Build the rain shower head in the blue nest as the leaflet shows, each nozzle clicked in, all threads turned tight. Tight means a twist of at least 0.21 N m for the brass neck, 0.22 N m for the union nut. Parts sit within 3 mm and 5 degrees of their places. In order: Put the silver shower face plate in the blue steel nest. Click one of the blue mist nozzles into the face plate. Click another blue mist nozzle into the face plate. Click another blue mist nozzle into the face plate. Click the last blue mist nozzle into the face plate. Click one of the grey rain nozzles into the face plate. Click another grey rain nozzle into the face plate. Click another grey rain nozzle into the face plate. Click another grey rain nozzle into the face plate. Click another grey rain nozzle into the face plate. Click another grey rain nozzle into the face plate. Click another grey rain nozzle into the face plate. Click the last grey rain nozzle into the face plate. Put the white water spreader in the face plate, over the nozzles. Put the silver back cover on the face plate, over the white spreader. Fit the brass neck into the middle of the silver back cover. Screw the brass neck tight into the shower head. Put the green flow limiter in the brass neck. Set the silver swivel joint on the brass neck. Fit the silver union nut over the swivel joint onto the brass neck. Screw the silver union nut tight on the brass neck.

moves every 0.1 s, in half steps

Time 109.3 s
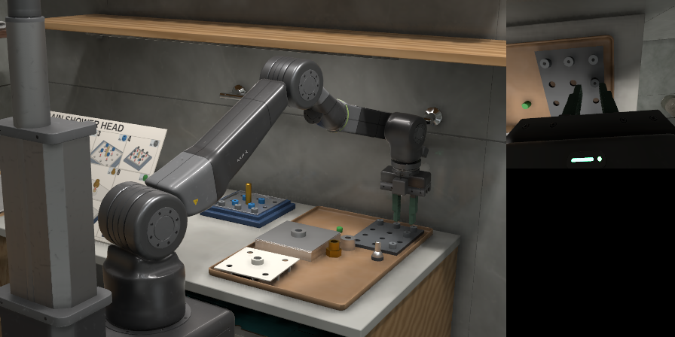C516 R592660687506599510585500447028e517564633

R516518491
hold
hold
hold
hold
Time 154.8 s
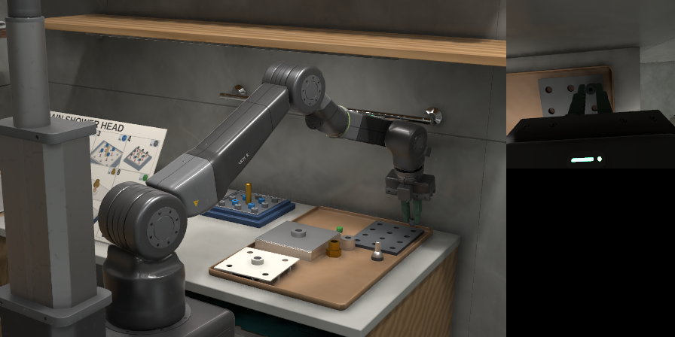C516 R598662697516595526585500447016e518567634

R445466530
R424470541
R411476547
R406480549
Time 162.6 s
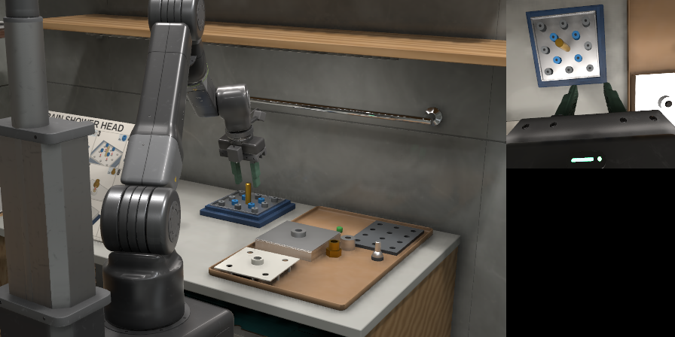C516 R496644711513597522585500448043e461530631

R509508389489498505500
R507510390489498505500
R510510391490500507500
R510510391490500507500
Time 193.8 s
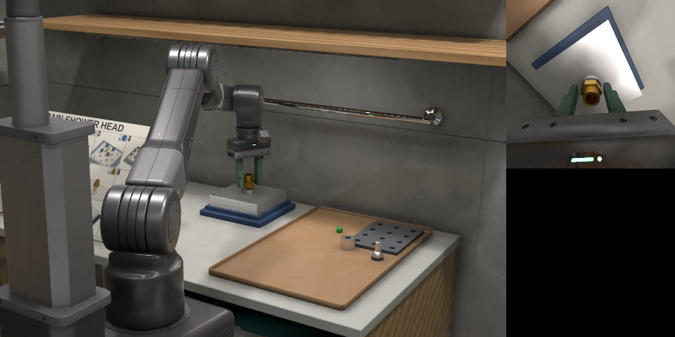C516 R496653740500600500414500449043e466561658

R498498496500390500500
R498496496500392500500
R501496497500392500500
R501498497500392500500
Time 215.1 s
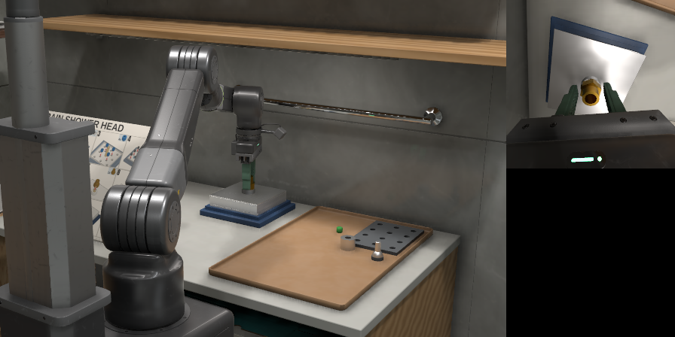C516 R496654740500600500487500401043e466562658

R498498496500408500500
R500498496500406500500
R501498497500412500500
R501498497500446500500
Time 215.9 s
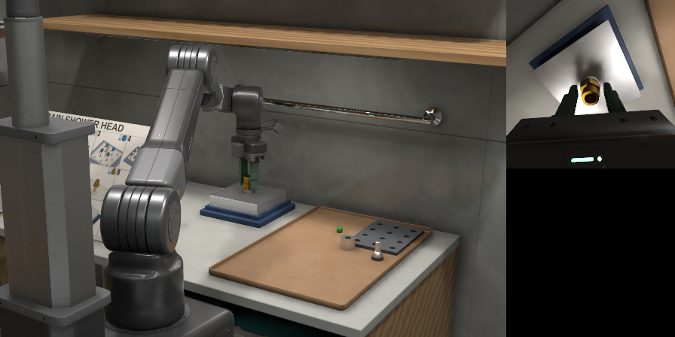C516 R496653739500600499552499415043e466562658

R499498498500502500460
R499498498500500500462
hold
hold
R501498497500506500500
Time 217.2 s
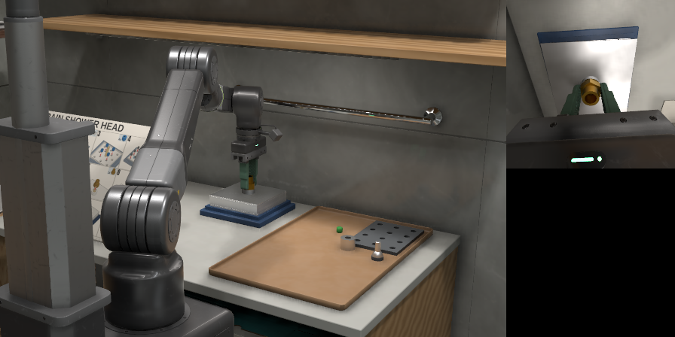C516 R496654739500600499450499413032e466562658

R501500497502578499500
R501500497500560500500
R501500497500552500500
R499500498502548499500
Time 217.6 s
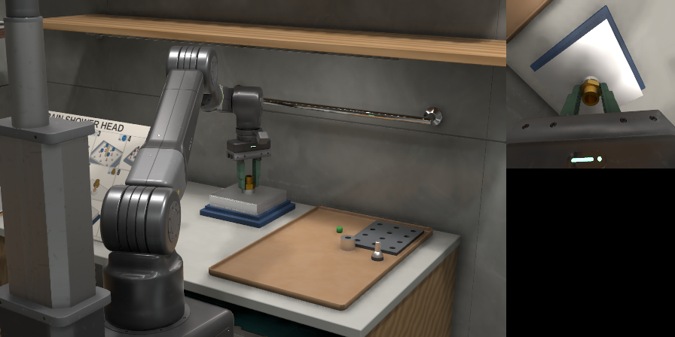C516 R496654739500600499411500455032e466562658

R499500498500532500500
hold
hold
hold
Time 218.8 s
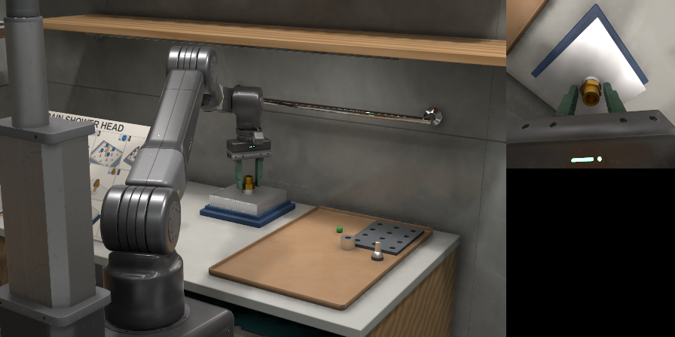C516 R496654739500600499410500457043e466562658

R499498498501416502500
R499498498501408502500
R501498497500406500500
R500498496500406500500
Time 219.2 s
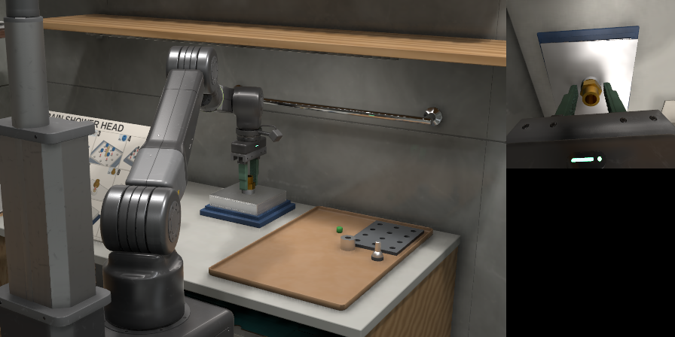C516 R496654739500600499457500409043e466562658

R500498496500406500500
R501498497500406500500
R501498497500406500500
R499498498500406500500
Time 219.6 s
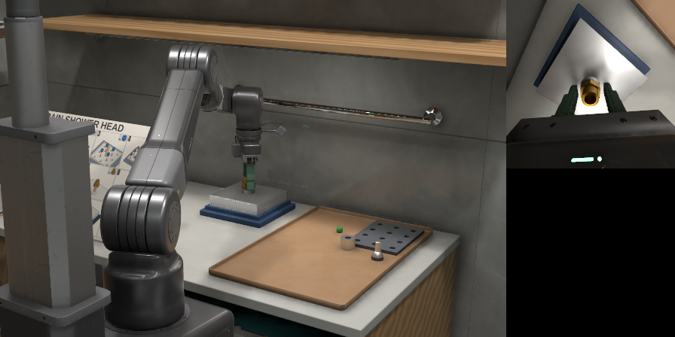C516 R496654739500600500526499403043e466562658

R499498498500406500500
R501498497500406500500
R501490497500428500500
R501476497500466500500
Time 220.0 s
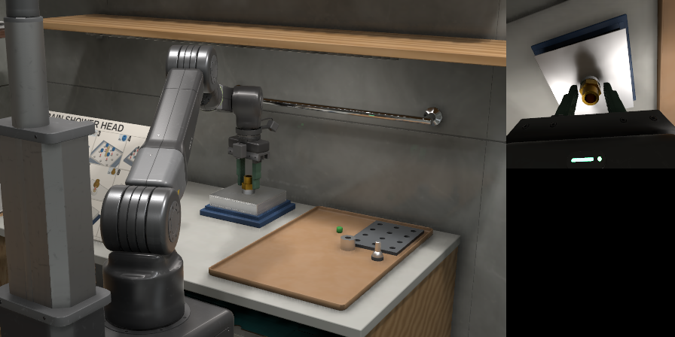C516 R496653739501600500575499434043e465562658

R501460497
R501444497
R510444489501500502500
R527458477
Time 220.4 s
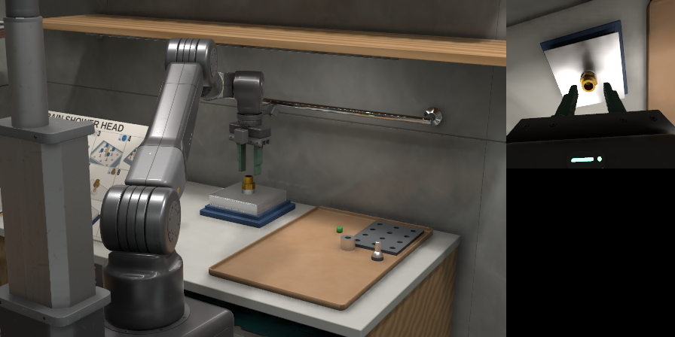C516 R497643738500600500576500434043e466558655

R550478463500500500484
R567496449500498500500
R581508439500496500500
R586516437500496500500
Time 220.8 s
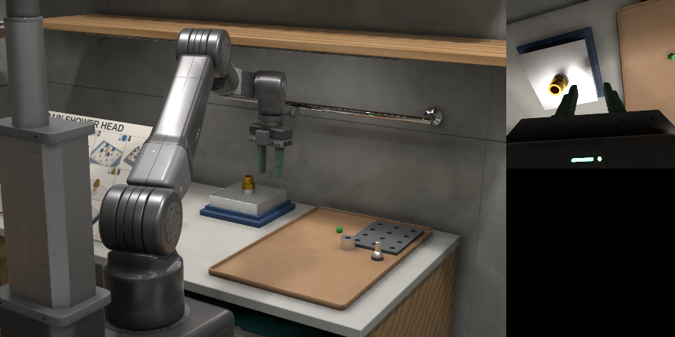C516 R512642728500600500577500436034e472552650

R586522437500494500500
R585526435499494498500
R583530436499492498500
R584530438500490500500
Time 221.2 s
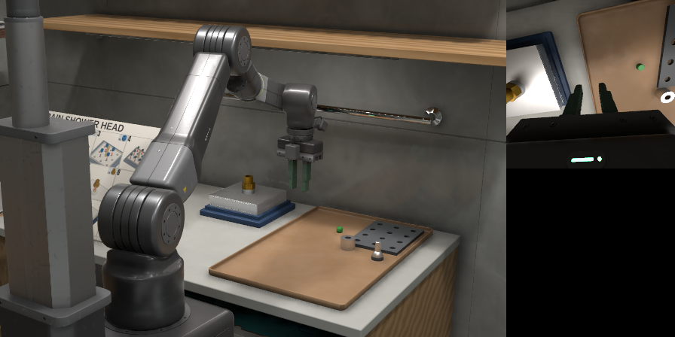C516 R528648716500600500580500440027e482550645

R583532440500492500500
R583536440500492500500
R576540444499492498500
R567542447499494498500
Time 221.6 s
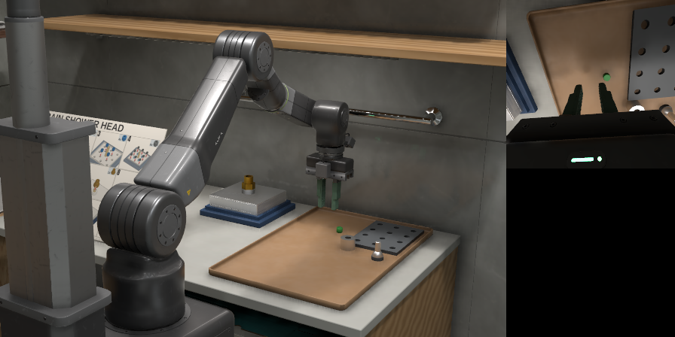C516 R548657702500600500584500445027e493552642

R549538462500496500500
R529532477500496500500
R511520491
R503508497
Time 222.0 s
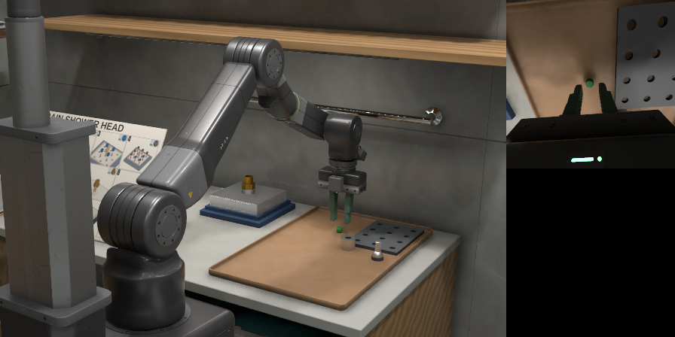C516 R553663698500600500585500447027e498556641

hold
hold
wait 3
R496498500
hold
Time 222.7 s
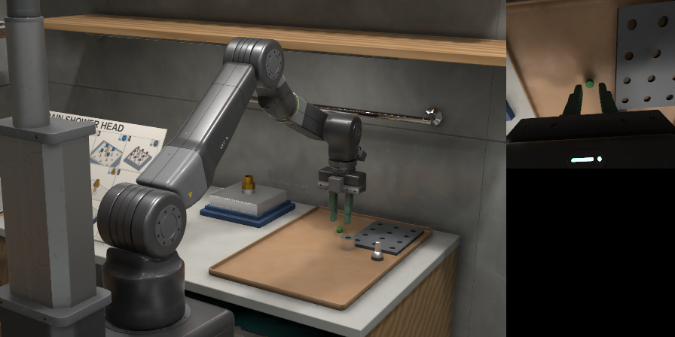C516 R553663698500600500585500447027e498556641

hold
hold
R500508500
R498518501
R498522501
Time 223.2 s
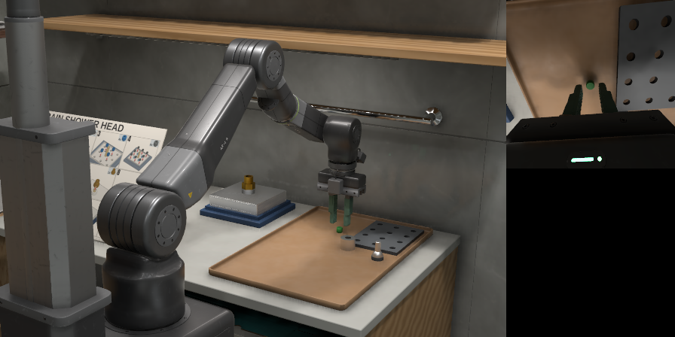C516 R553665699500600500585500447027e499557642

R499520498
R499510498
R499502498
hold
R499498498500500500473
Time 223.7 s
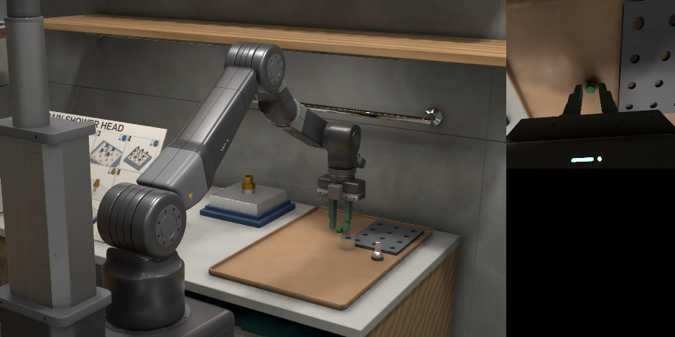C516 R553668699500600500585500447027e499558643

hold
hold
hold
hold
hold
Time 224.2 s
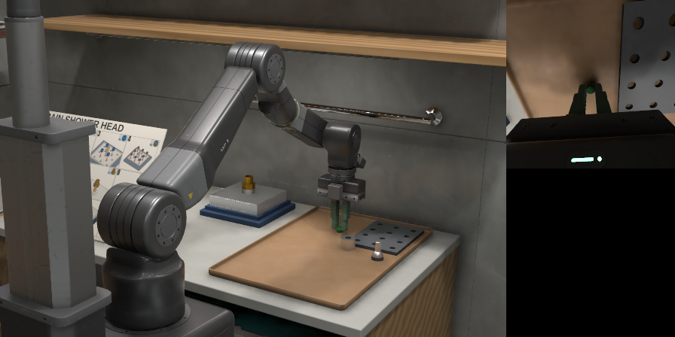C516 R553668699500600500585500447014e499558643

R496492500
R493482503
R480470513
R461460525
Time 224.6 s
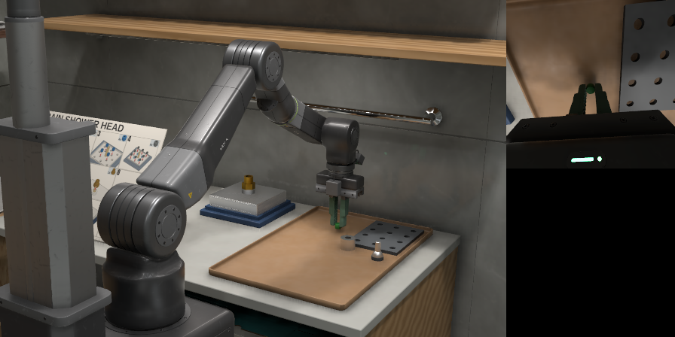C516 R551665700500600500585500447014e497557643

R442454538
R432452544
R426454551
R423458553
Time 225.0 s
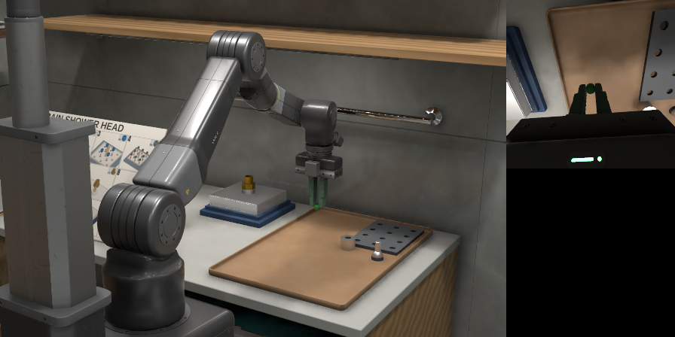C516 R540656708500600500585500447014e488552644

R422460555
R421462554
R421464554
R421466554
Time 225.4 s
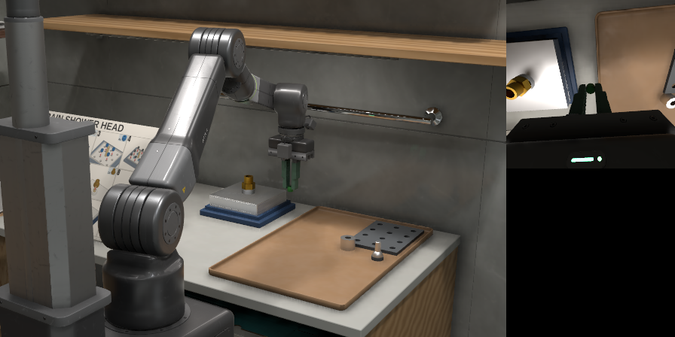C516 R521647722500600499585499447014e478551648

R419468554
R419470554
R424476552
R431486547
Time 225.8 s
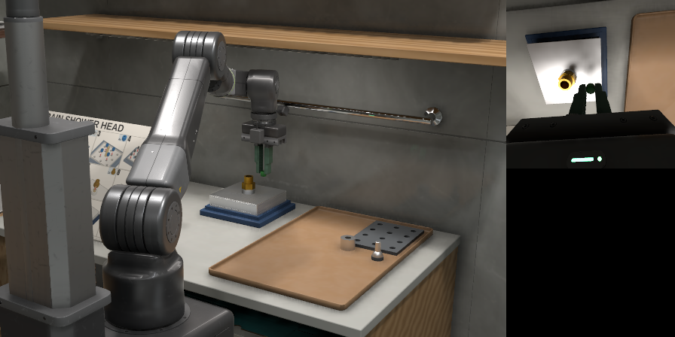C516 R506642732500600499585499447014e469554652

R448498535
R467508520
R486510508
hold
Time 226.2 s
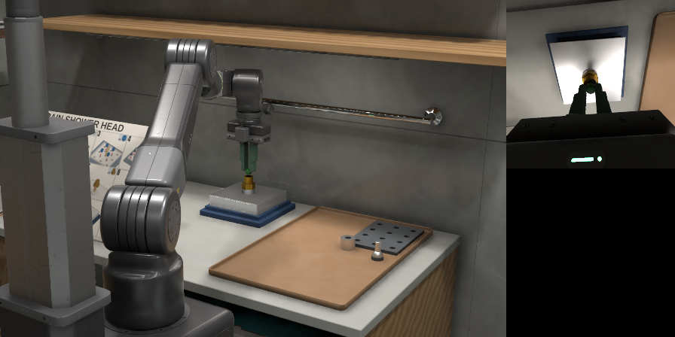C516 R496642740500600499585499447014e465558656

R499500498
hold
hold
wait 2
R502496495
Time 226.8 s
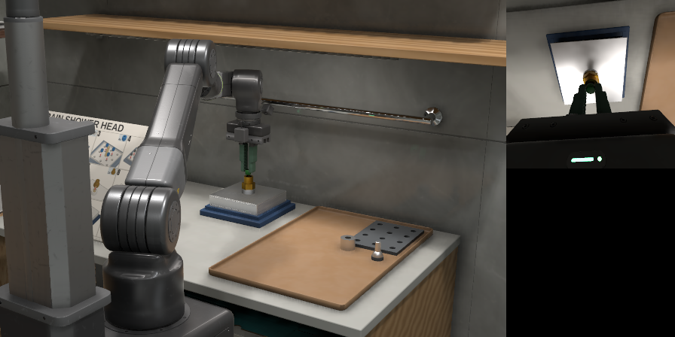C516 R495643740500600499585500447014e465558656

hold
R503498497
hold
R501498497
hold
R501500497
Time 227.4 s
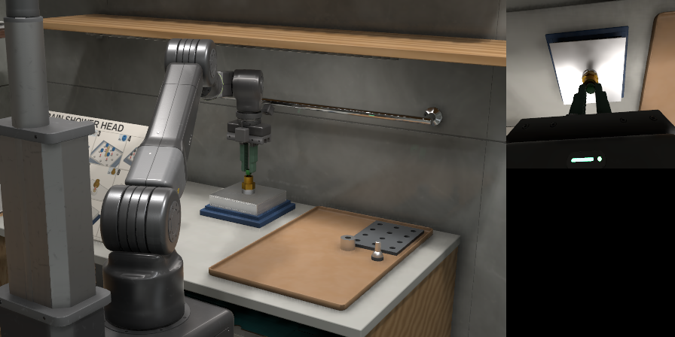C516 R496643739500600499585500447014e465558656

R499504498
R499506498
R500508496
R501510497
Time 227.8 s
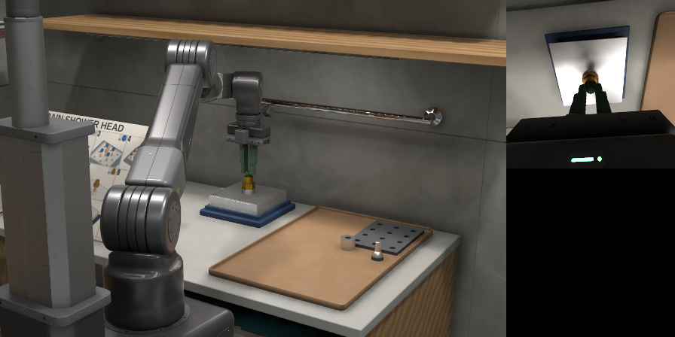C516 R496644740500600499585500447014e465558656

R501508497
hold
R500500496
hold
hold
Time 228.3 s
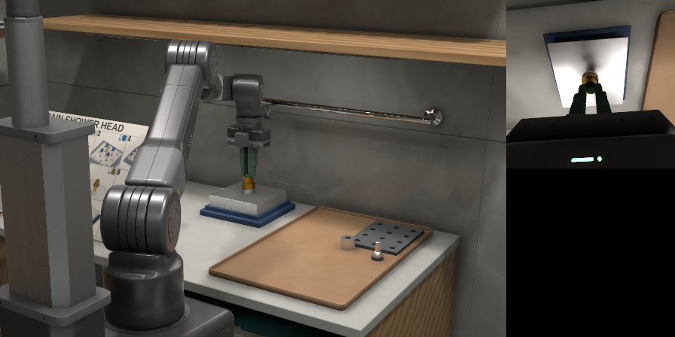C516 R496646739500600500585500447014e465559656

R501498497500500500510
R501498497500500500508
hold
hold
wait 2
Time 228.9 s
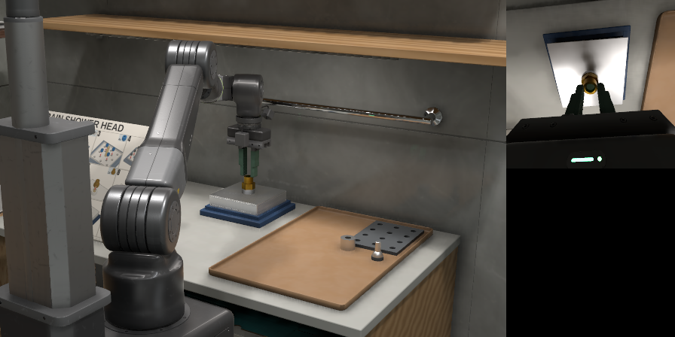C516 R496646739500600500585500447022e465559656

hold
R505488491
R512478482500500500504
R532474462
R550478444
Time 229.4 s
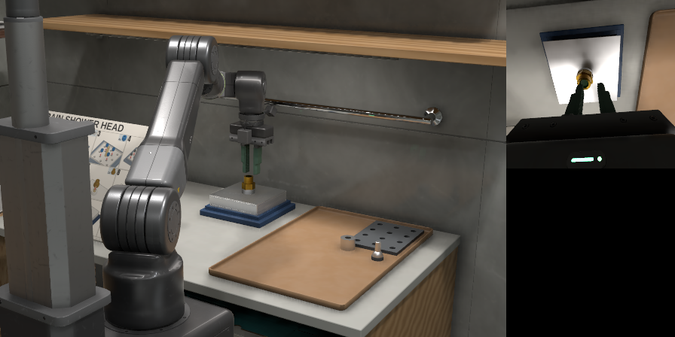C516 R498643737500600499585500447023e467555653

R562484427
R568492421
R571496417
R571500417
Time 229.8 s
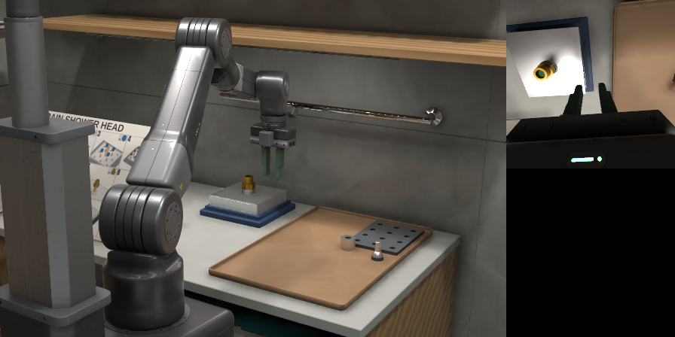C516 R513641720500600500585500447026e474545644

R569502418
R570504420
R572506419
R572508419
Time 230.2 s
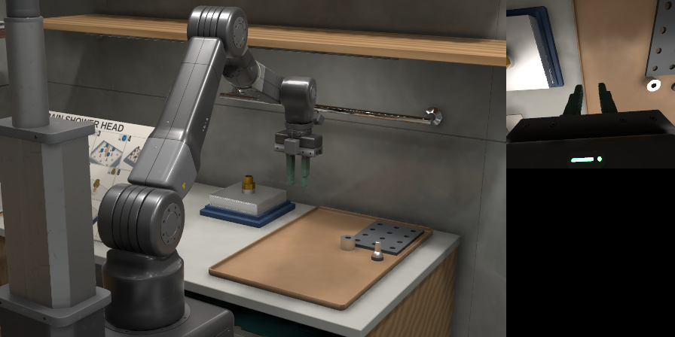C516 R528642703500600500585500447026e481539636

R569508418
R569508418
R569510418
R570510420
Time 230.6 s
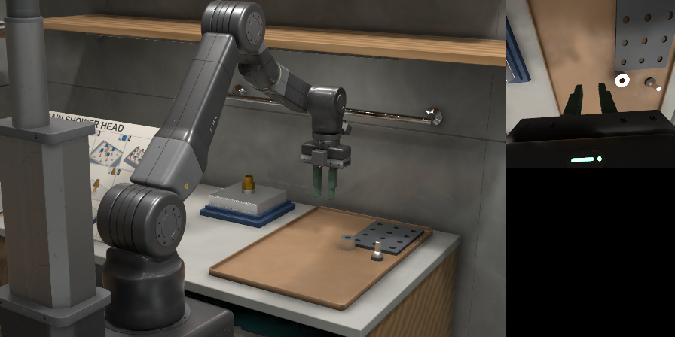C516 R544644685500600500585500447026e489536628

R570512420
R568514421
R568518421
R567522423
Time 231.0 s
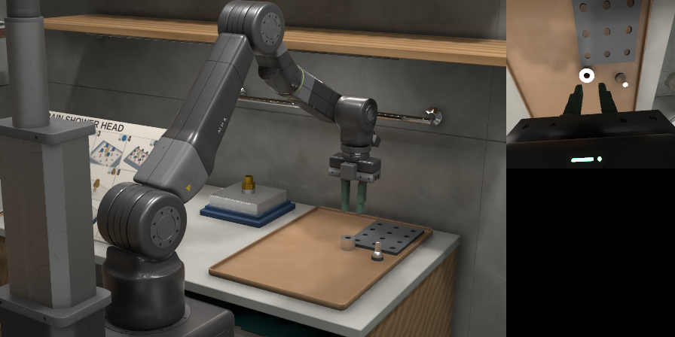C516 R559648668500600500585500447026e498536622

R561526428
R550528439
R531528461
R515526480
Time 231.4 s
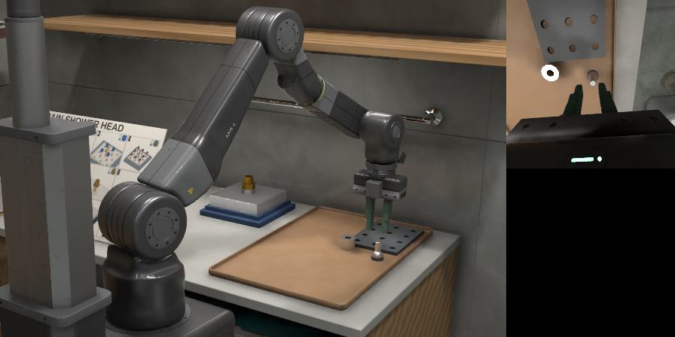C516 R570653657500600500585500447026e506539618

R503514492
hold
hold
hold
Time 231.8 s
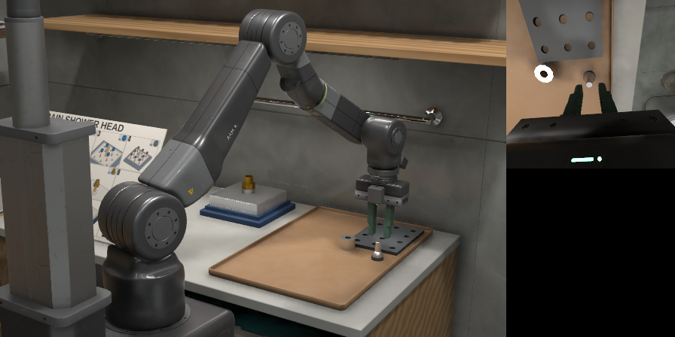C516 R571656655500600500585500447026e507540618

R500498500
hold
hold
R497498499
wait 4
R496498500
hold
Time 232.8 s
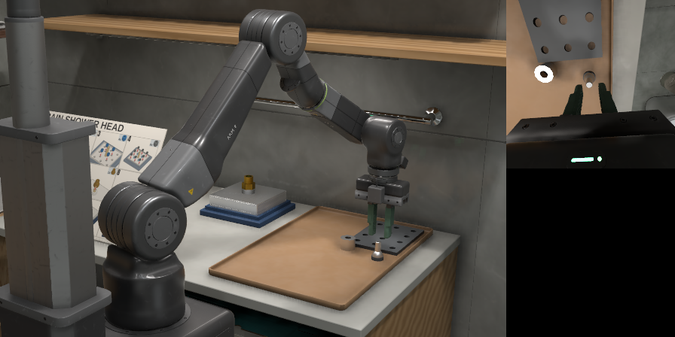C516 R571656655500600499585500447026e507540618

hold
hold
R496508502
R496520502
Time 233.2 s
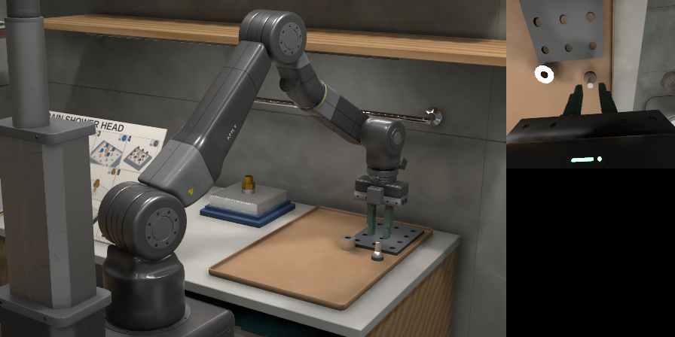C516 R570657656500600499585500447026e507540619

R496526502
R497526499
R499520498
R499514498
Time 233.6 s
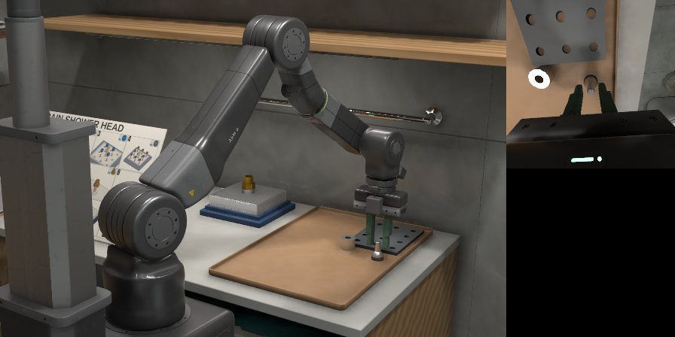C516 R570662656500600499585500447026e509543620

R497506499
R497502499
hold
R500498500500500500474
hold
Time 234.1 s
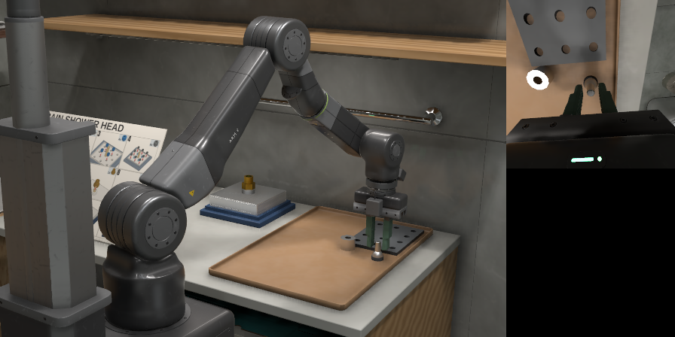C516 R570663656500600499585500447026e509544621

R497498499
hold
hold
hold
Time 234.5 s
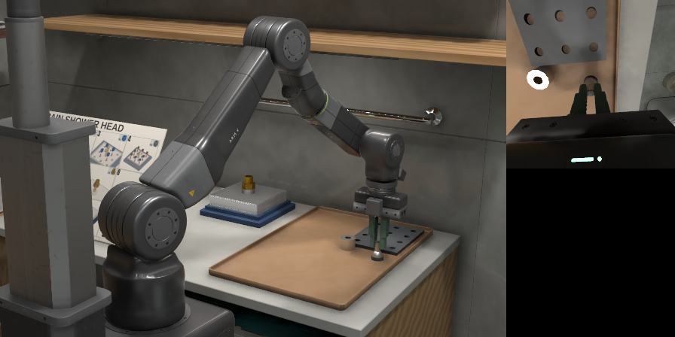C516 R570663656500600499585500447012e509544621

R497496499
R496484502
R492470506
R475456524
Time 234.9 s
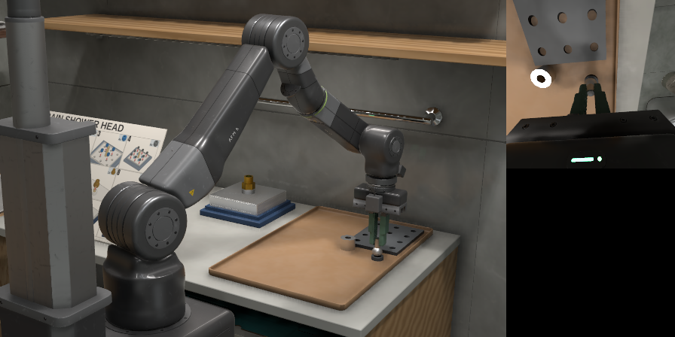C516 R570660656500600499585500447012e508542620

R458450544
R443450564
R435458571
R430462576
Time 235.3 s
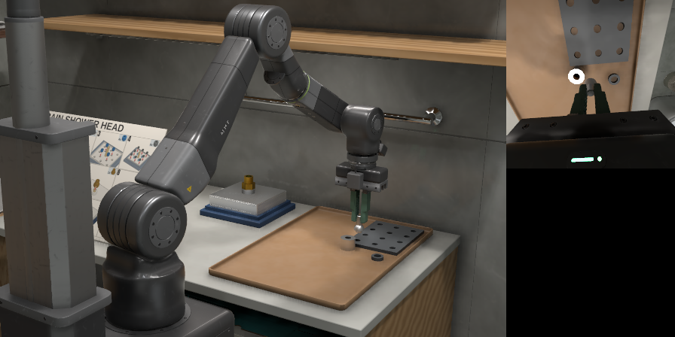C516 R559650669500600499585499447012e499538623

R428468576
R427470577
R427472579
R427474579
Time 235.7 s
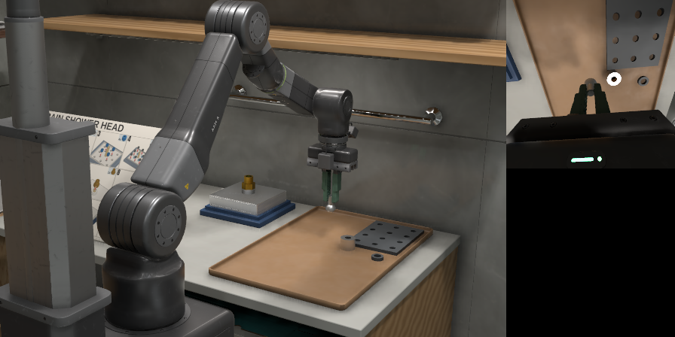C516 R543644686500600499585499447012e489536628

R429476578
R429476578
R427478577
R427480579
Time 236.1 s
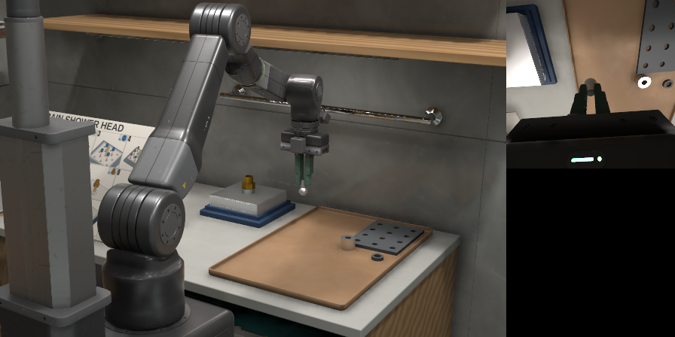C516 R528639703500600499585499447012e481538635

R427480579
R427482579
R427484579
R427486579
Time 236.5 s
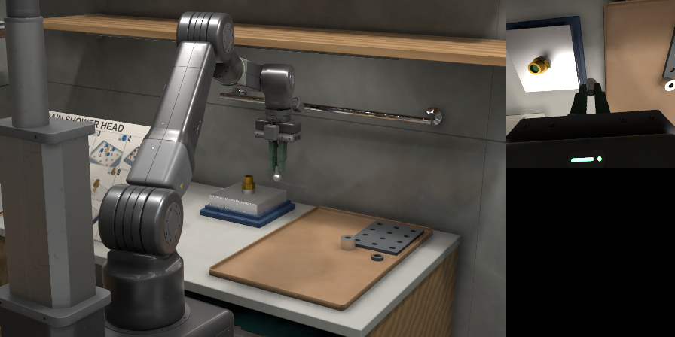C516 R514636718500600499585499447012e473544643

R429490578
R433498572
R442506562
R461514541
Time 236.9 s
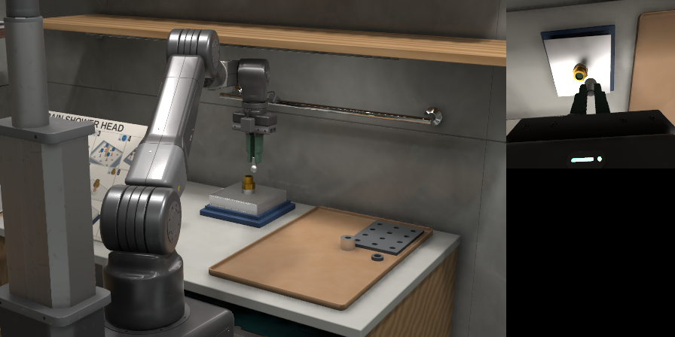C516 R500635735500600499585499447012e466554653

R481518521
R492510508
hold
hold
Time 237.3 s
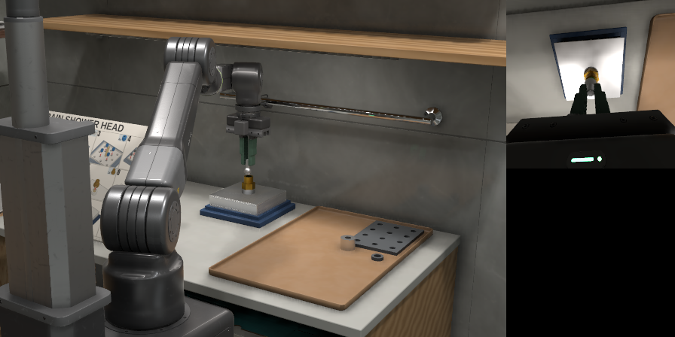C516 R495638740500600499585500447012e465557655

hold
hold
R502498495
R504498494
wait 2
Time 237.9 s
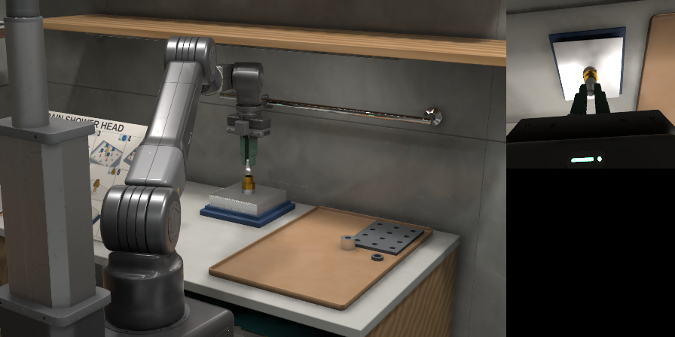C516 R496638739500600499585500447012e465557655

hold
R501500497
R501504497
R501508497
R498508496
